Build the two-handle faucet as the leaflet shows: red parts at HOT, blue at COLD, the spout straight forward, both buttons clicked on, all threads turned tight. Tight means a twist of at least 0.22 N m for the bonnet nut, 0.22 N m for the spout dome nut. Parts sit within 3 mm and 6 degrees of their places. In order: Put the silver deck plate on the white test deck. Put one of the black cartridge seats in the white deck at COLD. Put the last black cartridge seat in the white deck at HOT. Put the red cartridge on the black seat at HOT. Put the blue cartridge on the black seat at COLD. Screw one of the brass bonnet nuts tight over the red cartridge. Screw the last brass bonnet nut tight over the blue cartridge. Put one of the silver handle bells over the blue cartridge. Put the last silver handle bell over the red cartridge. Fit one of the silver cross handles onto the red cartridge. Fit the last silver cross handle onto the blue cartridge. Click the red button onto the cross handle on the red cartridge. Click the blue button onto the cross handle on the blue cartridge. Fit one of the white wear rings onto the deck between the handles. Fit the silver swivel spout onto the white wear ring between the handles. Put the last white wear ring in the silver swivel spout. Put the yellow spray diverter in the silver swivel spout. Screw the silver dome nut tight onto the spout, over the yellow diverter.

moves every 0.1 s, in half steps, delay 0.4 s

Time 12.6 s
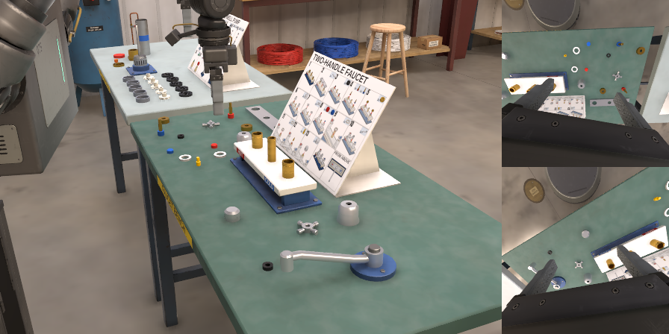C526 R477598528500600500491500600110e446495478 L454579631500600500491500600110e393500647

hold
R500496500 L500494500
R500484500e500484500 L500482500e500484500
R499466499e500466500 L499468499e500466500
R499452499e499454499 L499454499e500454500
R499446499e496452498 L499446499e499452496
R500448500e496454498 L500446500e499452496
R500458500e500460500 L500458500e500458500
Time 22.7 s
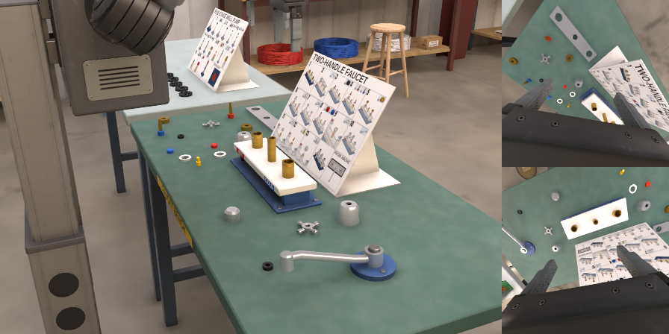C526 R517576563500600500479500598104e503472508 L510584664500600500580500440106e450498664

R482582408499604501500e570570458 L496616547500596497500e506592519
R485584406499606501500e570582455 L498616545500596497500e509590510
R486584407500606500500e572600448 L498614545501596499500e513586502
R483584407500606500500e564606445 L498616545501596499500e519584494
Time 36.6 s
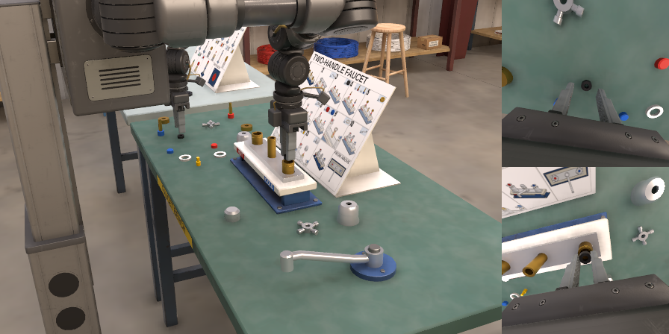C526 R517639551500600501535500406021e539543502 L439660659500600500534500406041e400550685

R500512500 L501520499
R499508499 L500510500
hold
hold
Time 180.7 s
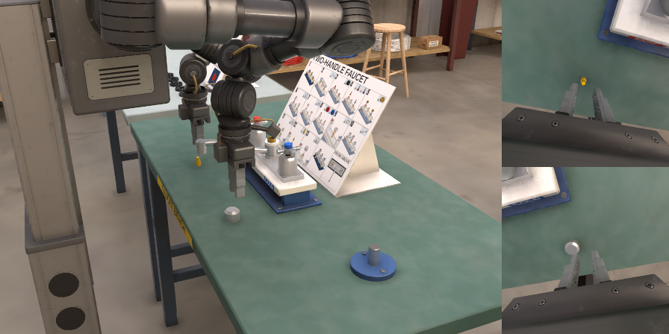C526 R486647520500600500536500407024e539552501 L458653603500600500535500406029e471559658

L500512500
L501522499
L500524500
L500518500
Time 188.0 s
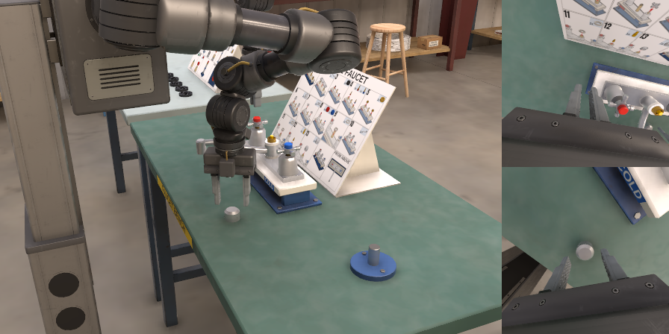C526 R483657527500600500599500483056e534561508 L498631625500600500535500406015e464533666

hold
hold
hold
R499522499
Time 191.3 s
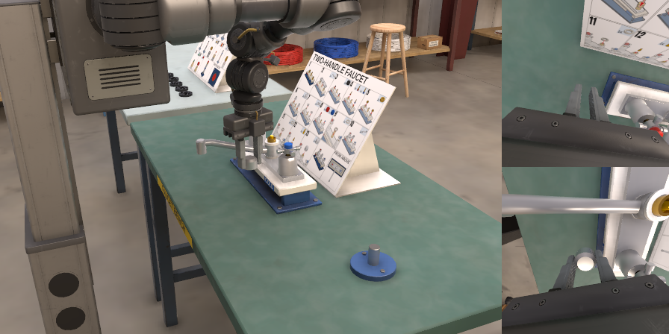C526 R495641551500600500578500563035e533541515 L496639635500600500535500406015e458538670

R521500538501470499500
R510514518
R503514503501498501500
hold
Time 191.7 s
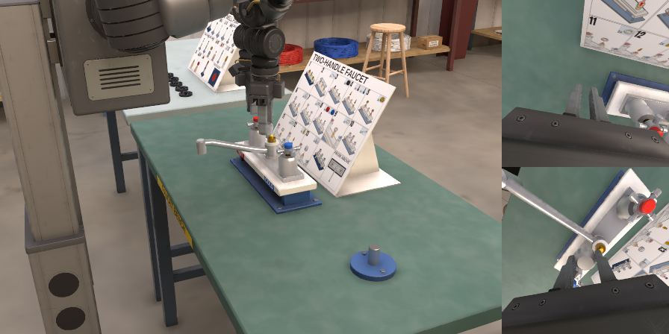C526 R505627570500600499526501597035e527526523 L496639635500600500535500406015e459537670

hold
hold
R501510499
R503522497
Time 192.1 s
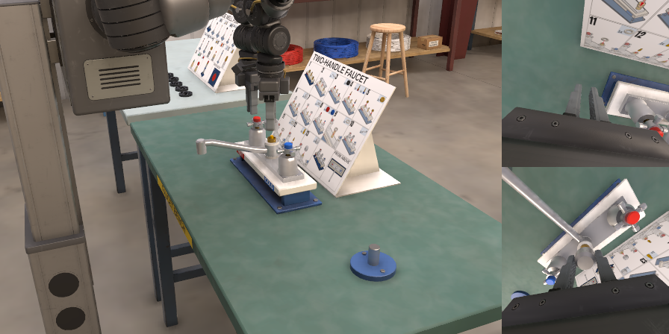C526 R508628576500600500513500599035e525527526 L496639635500600500535500406015e459538670

R501528499
R500526500
R500524500
R500520500
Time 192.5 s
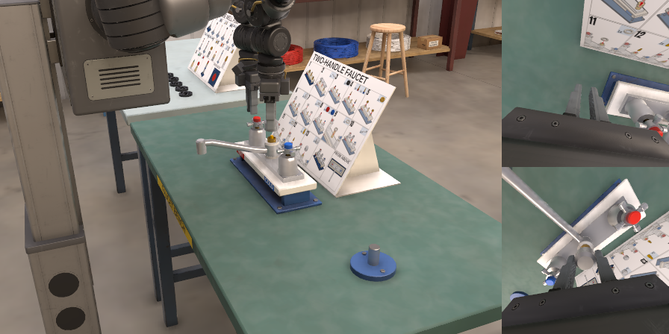C526 R508629575500600500512500599035e526528525 L496639635500600500535500406015e459537670

R499514499
R501508499
R501504499499500499500
hold
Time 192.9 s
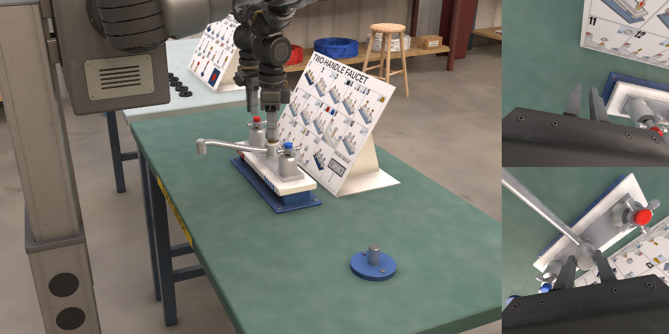C526 R508634575500600500513500599036e526532526 L496639635500600500535500406015e459537670

R501504499499508499500
R501504499500550500500
R501504499500594500500
R501504499500618500500
R501504499500622500500
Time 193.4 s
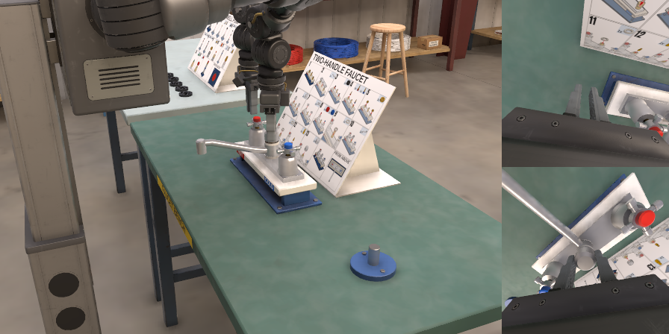C526 R508636575500600500513500599035e525533526 L496639635500600500535500406015e459538670

R501504499500624500500
R500504497500622500500
R500504497500624500500e503520494
R500504497500624500500e500508500
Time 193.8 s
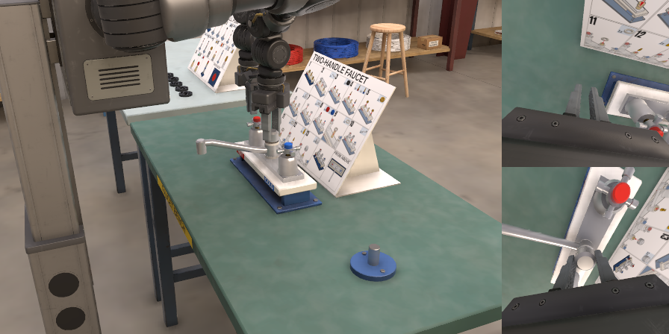C526 R508636575500600500564499577035e527537525 L496639635500600500535500406015e459538670

R499504499500622500500e499502501
R499504499501622501500e501504501
R500504500501622501500e501502499
R500504500500624500500e500510500
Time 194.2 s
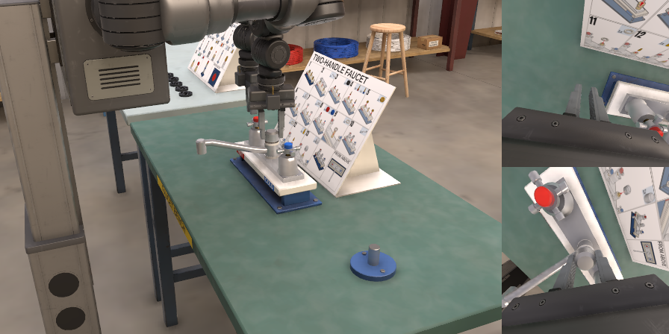C526 R508636575500600500600500498035e528543523 L496639635500600500535500406015e459537670

R500504500500622500500e499502501
R500504500501622501500e501502499
R500504500501622501500e501500499
R500504500501620501500e501504501
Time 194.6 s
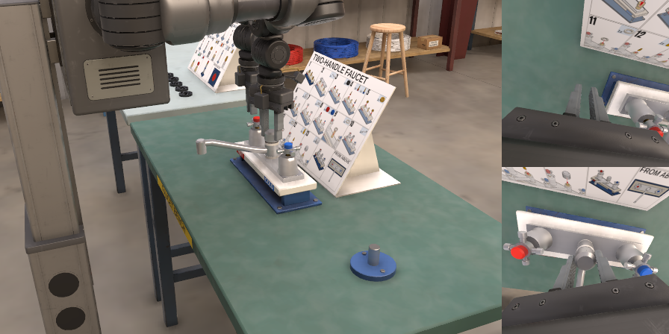C526 R508636575501600500560500420035e528543523 L496639635500600500535500406015e459538670

R500504500501622501500e501502501
R501504501501622501500e501502499
R501504501500622500500e500506497
R501504501500622500500e500504500
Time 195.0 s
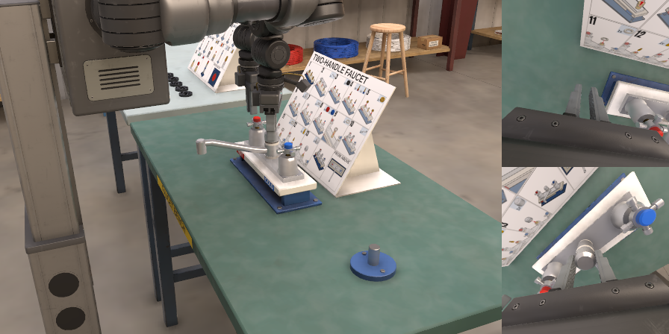C526 R508636575500600500476500403035e528543523 L496639635500600500535500406015e459538670

R501504501500624500500e500506500
R501504501500614500510e499494501
R503504500500572500508
R503504500501526499500
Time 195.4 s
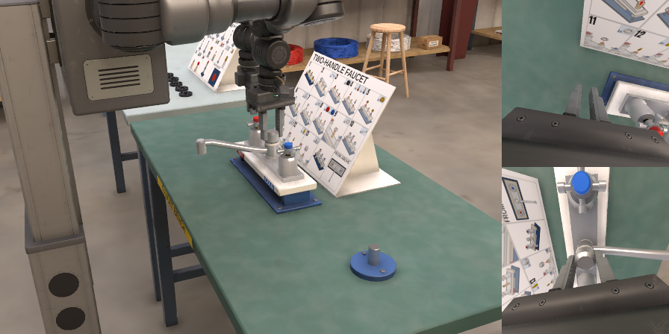C526 R508636575500600500409500458035e528543523 L496639635500600500535500406015e459538670

hold
R500500500500492500500
R499498499500450500500e498482507
R497496500500406500500
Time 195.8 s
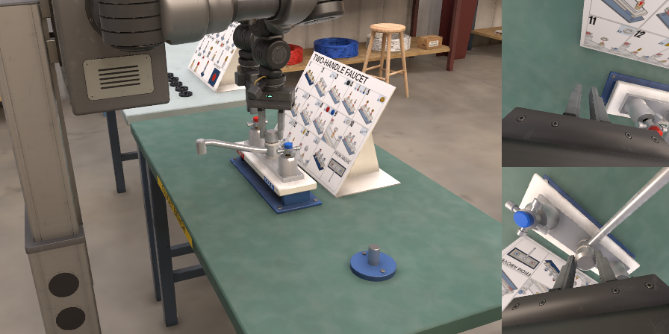C526 R508636575500600500405500532037e528543524 L496639635500600500535500406015e459537670

R497496500500384500500
R500498500500380500500e491464511
R501500499500378500500
R501500499500380500500
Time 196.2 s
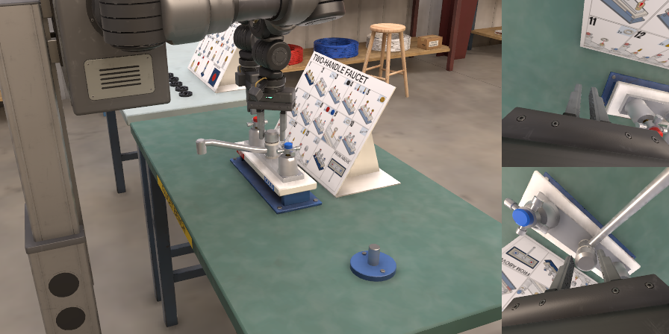C526 R508637575500600500402500520043e528542524 L496639635500600500535500406015e459538670

R499500499500378500500e494478505
R499498499500376500500e496486504
R500498500500380500500e500498500
R500500500500380500500e503502497
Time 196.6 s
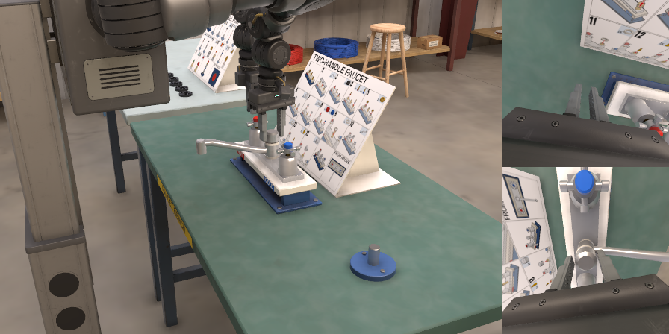C526 R508636575500600500422500437043e526535526 L496639635500600500535500406015e459537670

R500502500500380500500e500498500
R500500500500380500500e501498499
R500500500501380499500e499496501
R500500500501378499500e500500500
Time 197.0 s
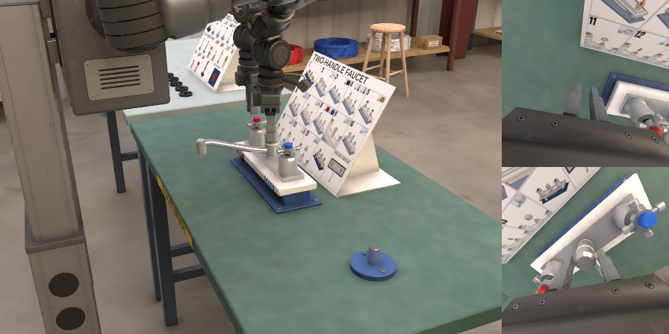C526 R508636575500600500501500400043e525532527 L496639635500600500535500406015e459537670

R499500499500378500500e501504499
R500500500500380500500e500500500
R501500499500380500500e500500500
R500500500500378500500e501502499
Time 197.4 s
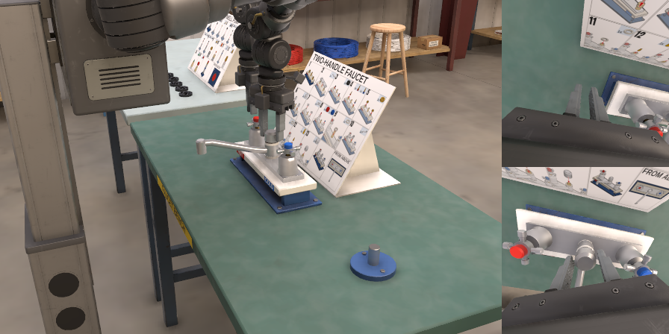C526 R508636575500600500578500438043e525531527 L496639635500600500535500406015e459538670

R500500500500380500500e500500500
R499500499500380500500e500502500
R499498499500378500500e499496501
R500500500500386500460e500500500
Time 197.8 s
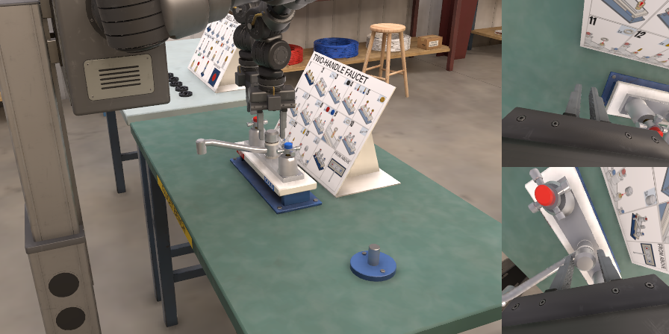C526 R508636575500600500597500523043e525531527 L496639635500600500535500406015e459538670

R500500500500430500460
R500500500500474500460
R501500499500496500464
hold
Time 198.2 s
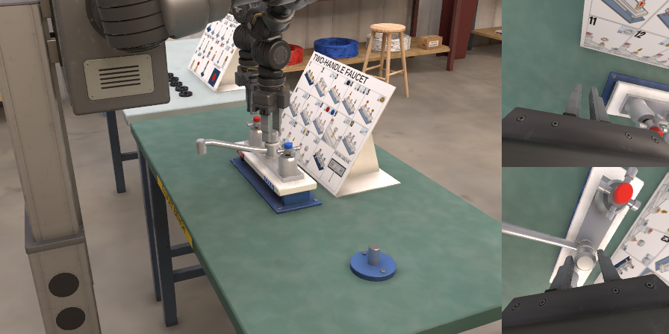C526 R508636575500600500542500591043e525531527 L496639635500600500535500406015e459537670

hold
hold
hold
R500500500500550500500
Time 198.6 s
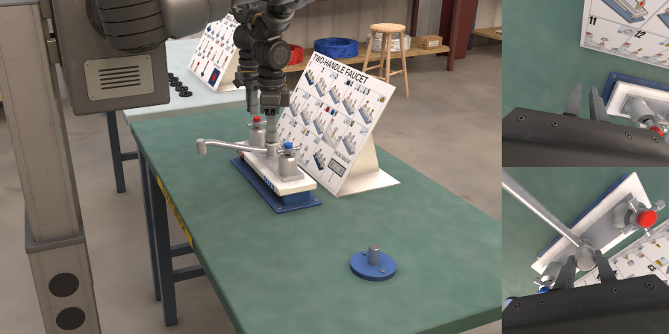C526 R508636575500600500512500599035e525531527 L496639635500600500535500406015e459538670

R500502500500600500500
R500502500500620500500
R500502500500620500500
R500502500500622500500
R500502500500622500500
R500502500500620500500
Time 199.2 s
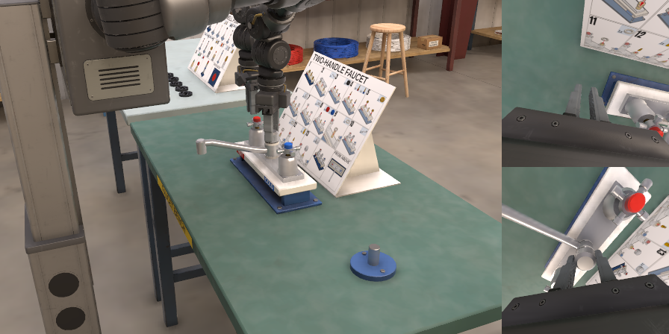C526 R508636575500600500547500588035e526534526 L496639635500600500535500406015e459538670

R500502500500620500500e501516499
R500502500500620500500e500504497
R500502500500622500500e500500500
R500502500500622500500e500504500
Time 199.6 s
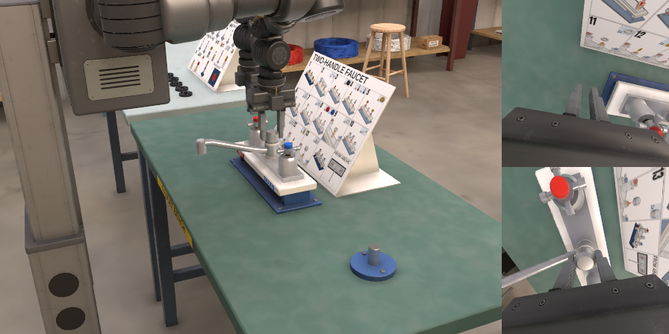C526 R508636575500600500598500519035e528541524 L496639635500600500535500406015e459538670

R500502500500622500500e499498501
R500502500500622500500e499498501
R501502499500622500500e500502503
R501502499500622500500e502504496
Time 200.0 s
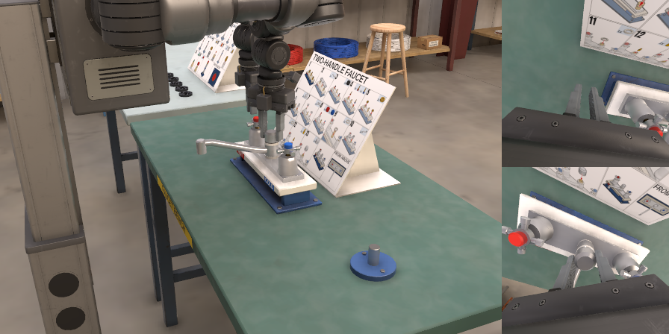C526 R508636575500600500577500436035e528544523 L496639635500600500535500406015e459538670

R501502499500622500500e500500500
R501502499500620500500e500498497
R501502499500620500500e500504500
R501502499500622500500e500502500
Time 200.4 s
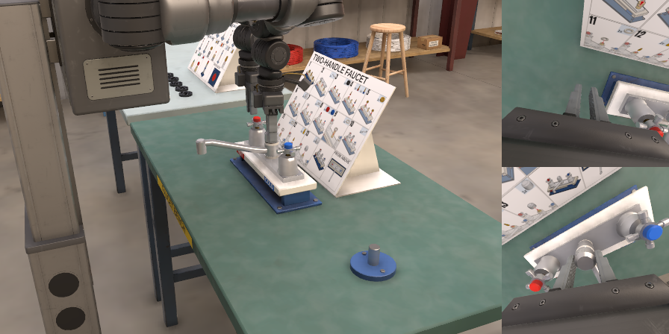C526 R508636575500600500498500400035e528544523 L496639635500600500535500406015e459538670

R501502499500620500500e500502500
R500502500500620500500e499496501
R501502499500614500510
R501502499500572500508
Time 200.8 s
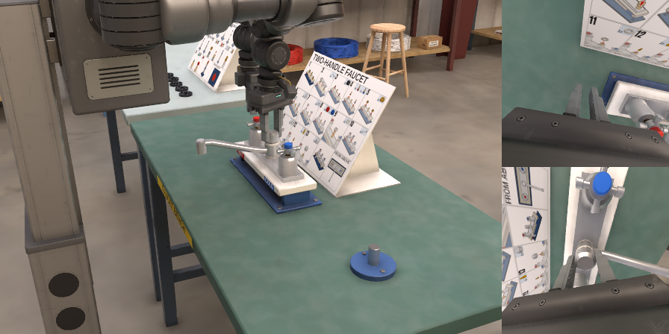C526 R508636575500600500420500440035e528544523 L496639635500600500535500406015e459538670

R501502499500526500500
hold
R499498501500492500500
R499496501500450500500e497478506
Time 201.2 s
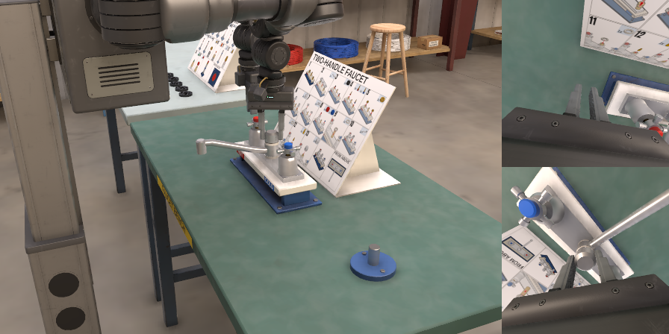C526 R508636575500600500403500523035e528544523 L496639635500600500535500406015e459537670

R500496500500406500500
R500498500500384500500
R499500499500380500500
R499500499500380500500e491468511
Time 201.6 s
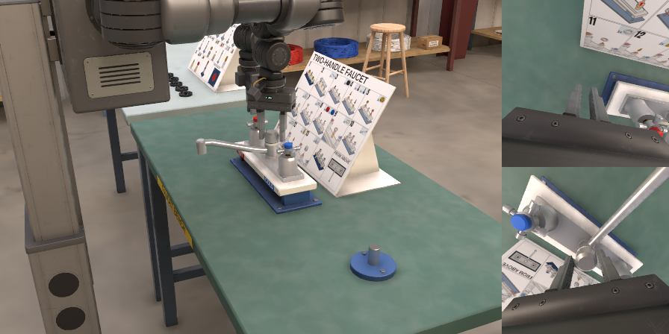C526 R508637575500600500405500532043e528545523 L496639635500600500535500406015e459537670

R500498500500378500500
R500498500500378500500e488462514
R500498500500378500500e494474505
R500500500500378500500
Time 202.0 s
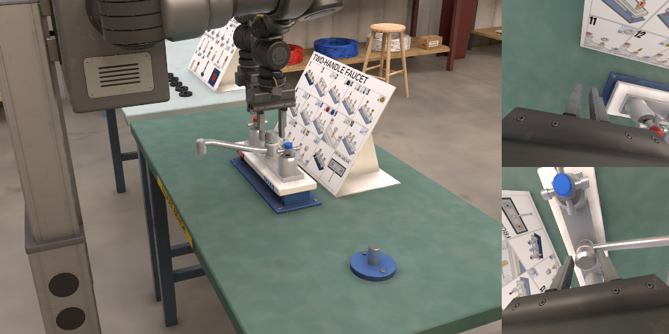C526 R508636575500600500410500457043e527539525 L496639635500600500535500406015e459537670

R499502499500378500500e499500501
R500498500500380500500e504504496
R500500500500378500500e503504497
R500500500500378500500e501502499
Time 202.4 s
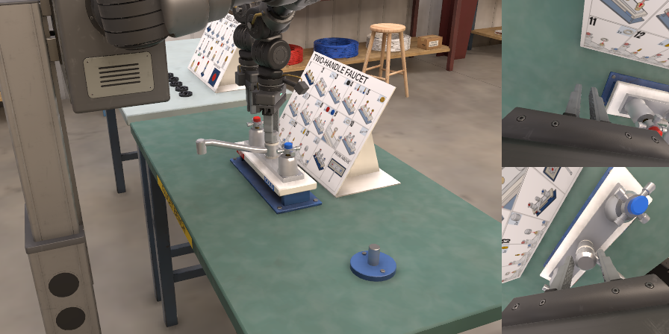C526 R508636575501600500478500402043e525532527 L496639635500600500535500406015e459537670

R500500500500378500500e501500499
R500500500500378500500e501502499
R500500500500380500500e500500500
R499500499500382500500e499496501
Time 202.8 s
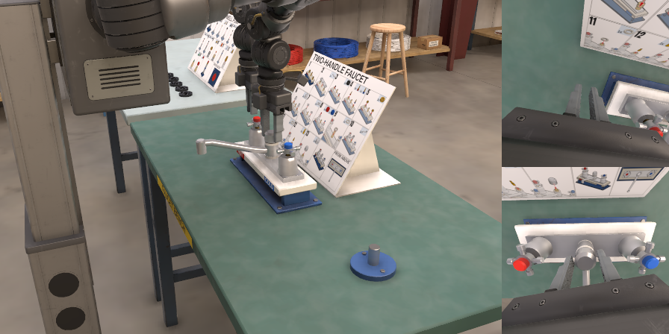C526 R508636575500600500563500422043e525532527 L496639635500600500535500406015e459538670

R499500499500380500500e500498500
R500500500500378500500e501502499
R500500500500380500500e500500500
R501500499500380500500e500500500
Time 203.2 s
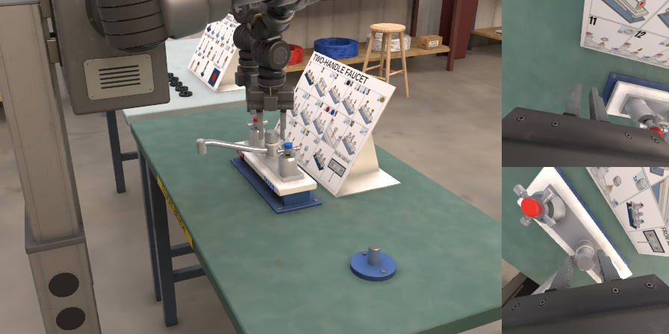C526 R508636575500600500600500501043e525532527 L496639635500600500535500406015e459538670

R501500499500386500460e497496503
R500500500500428500460
R499500499500474500460
R499498501500496500461
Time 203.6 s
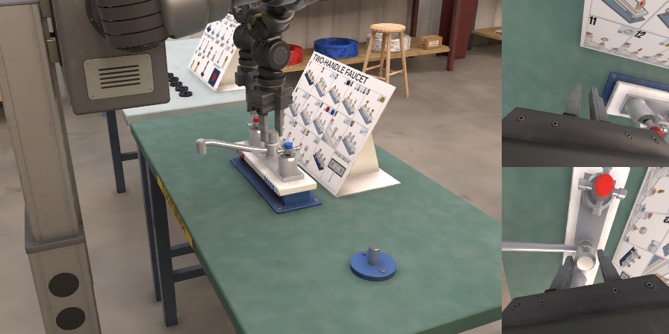C526 R508636575500600500562500578043e525532527 L496639635500600500535500406015e459538670

R500500500
hold
hold
hold
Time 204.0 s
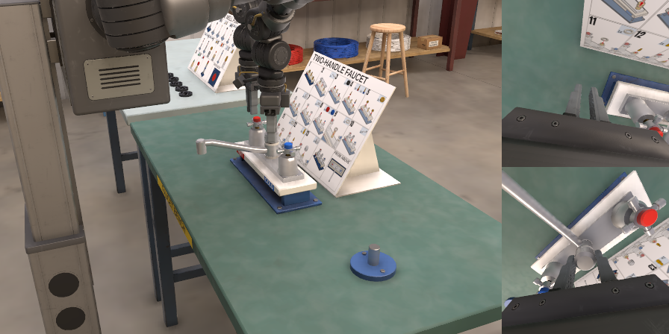C526 R508637575500600500512500599035e524531528 L496639635500600500535500406015e459538670

R500500500500550500500
R500500500500600500500
R500500500500620500500
R500500500500620500500
R500500500500624500500
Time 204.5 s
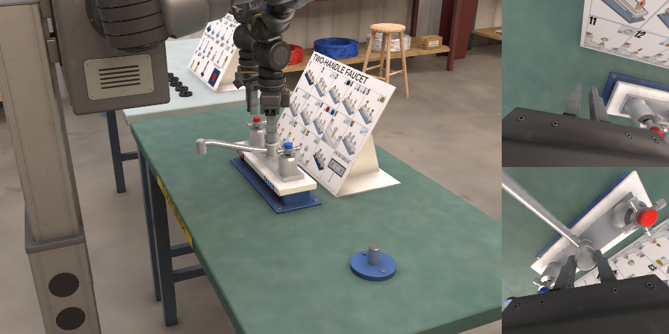C526 R508637575500600500516500599035e524531528 L496639635500600500535500406015e459538670

R500500500501624501500
R500500500501622501500
R501500501500622500500e502516496
R501500501500620500500e500508500
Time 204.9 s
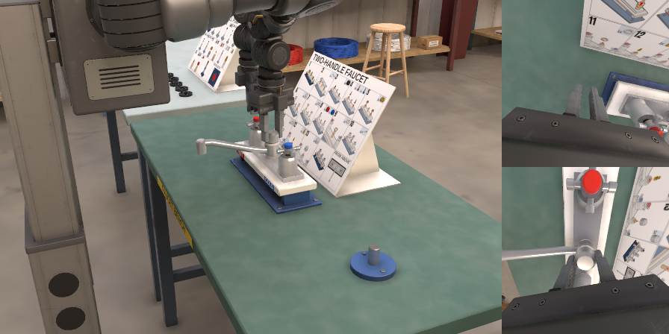C526 R508637575500600500586500551035e527537525 L496639635500600500535500406015e459538670

R501500501500620500500e500502500
R501500501500620500500e500504500
R501500501500622500500e499494501
R503500500500622500500
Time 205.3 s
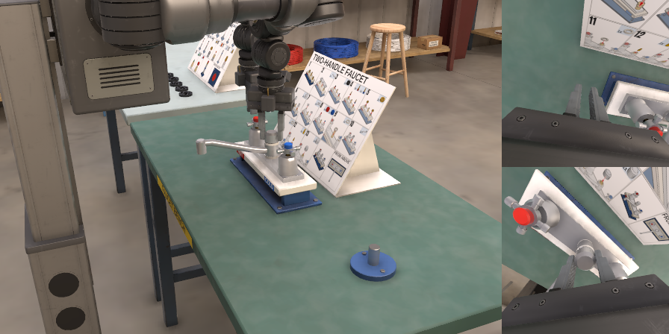C526 R508637575500600500593500464035e528543523 L496639635500600500535500406015e459537670

R503500500500622500500e501502499
R503500500500622500500e502498496
R503500500500620500500e500494500
R503500500500620500500e500498500
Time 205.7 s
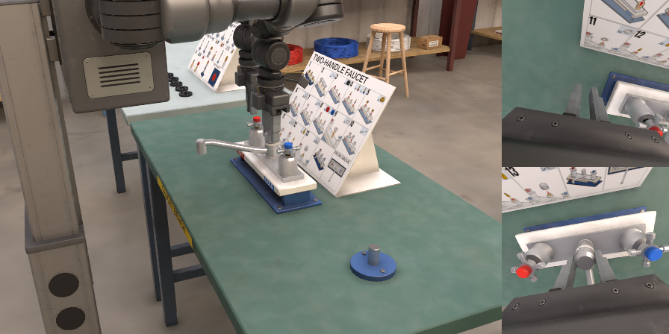C526 R508637575500600500530500405035e528544523 L496639635500600500535500406015e459537670

R501500499500622500500e500498503
R501500499500622500500e500498503
R501500499500622500500e500500503
R501500499500622500500e500496500
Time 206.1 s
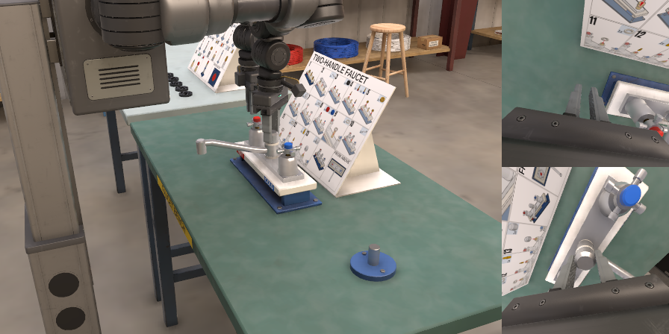C526 R508637575500600500445500417035e528544523 L496639635500600500535500406015e459538670

R501500499500614500510e500500503
R500500497500572500508
hold
R499500499500504500500
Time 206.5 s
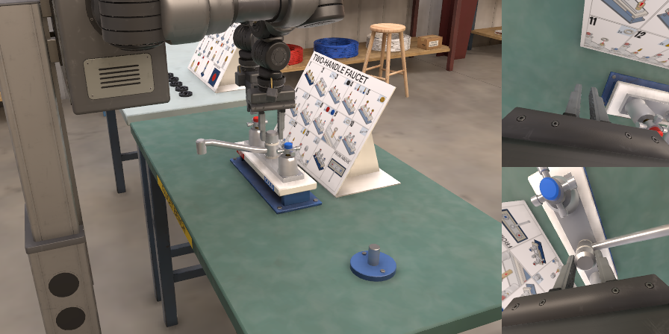C526 R508637575500600500400500491035e528544523 L496639635500600500535500406015e459537670

R500500500500492500500
R500500500500450500500
R500498500500404500500
R500498500500384500500e494464511
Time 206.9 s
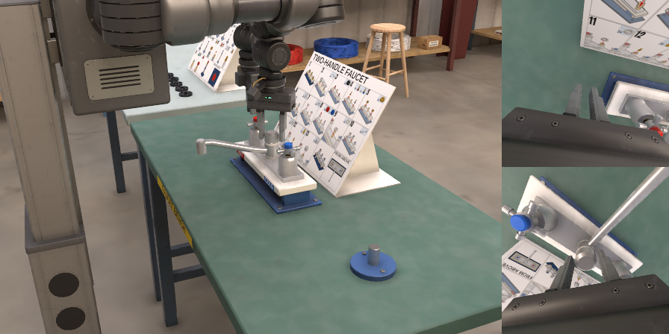C526 R508637575500600500406500534043e528544523 L496639635500600500535500406015e459538670

R500498500500380500500
R499498499500378500500
R499500499500378500500
R500500500500378500500e485462516
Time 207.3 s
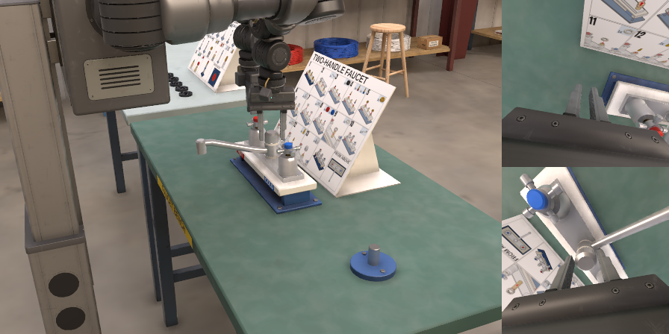C526 R508637575500600500401500488043e528542524 L496639635500600500535500406015e459538670

R500500500500378500500e493476507
R500498500501380499500e500494500
R499500499500380500500e501502499
R501500499500378500500e501498499
